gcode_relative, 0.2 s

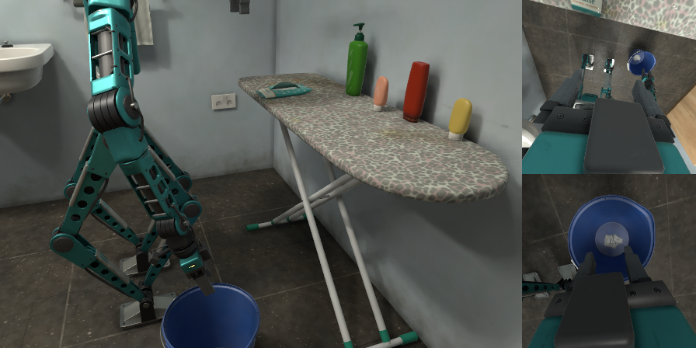R 181 -474 400, 34 -3 -94, -7 -100 0, 54. L 403 -72 1051, 0 0 -100, 0 -100 0, 94. Camera 69 -1242 1113, 29 84 -45, 95 -33 0

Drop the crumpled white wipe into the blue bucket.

T1 G91 G1 X0.0 Y0.0 Z0.0 A0.0 B0.0 C0.0 S55.1
